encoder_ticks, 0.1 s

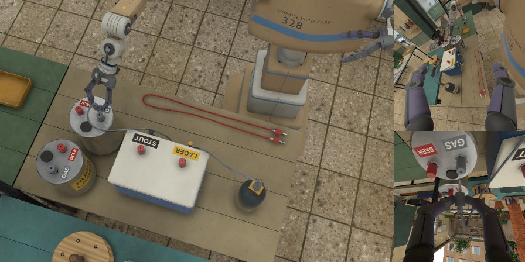R joints 78 82 -74 72 -51 -10 6, 474 -696 345, 62 -25 -74, 37 93 -1, 13, tips 0 -14 144, 0 16 146. L joints 130 63 -81 137 -32 27 -172, 262 77 632, 16 -89 -44, -89 6 -46, 126, tips 0 75 146, 0 -74 147. Torso joints 598. Base. Camera 1004 -257 1703, -35 -5 -94, -18 98 2
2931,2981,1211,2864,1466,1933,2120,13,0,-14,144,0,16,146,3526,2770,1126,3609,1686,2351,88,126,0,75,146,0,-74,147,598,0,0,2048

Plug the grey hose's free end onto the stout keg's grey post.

2886,2998,1196,2886,1548,1953,2141,0,0,21,121,0,-37,100,3526,2770,1126,3609,1685,2351,89,126,0,75,146,0,-74,147,598,0,0,2048
